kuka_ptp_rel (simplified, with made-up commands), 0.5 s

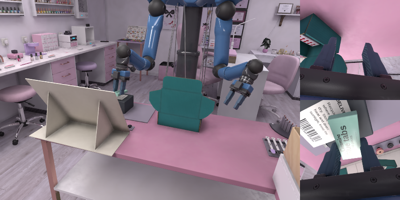R joints 10 12 107 -2 -107 6, 525 -301 128, 20 -7 -98, 29 96 -1, 39. L joints 29 3 113 33 -102 -60, 485 303 130, 41 -38 -83, 67 74 -1, 50. Torso joints 708. Base. Camera 1536 164 546, -89 -25 -39, -28 96 4

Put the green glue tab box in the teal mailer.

R: PTP_REL {A1 -13.32, A2 -3.72, A3 3.92, A4 5.22, A5 -0.61, A6 -22.62}
R: GRIP(32.2)
L: PTP_REL {A1 0.05, A2 0.01, A3 -0.02, A4 0.03, A5 -0.01, A6 -0.04}
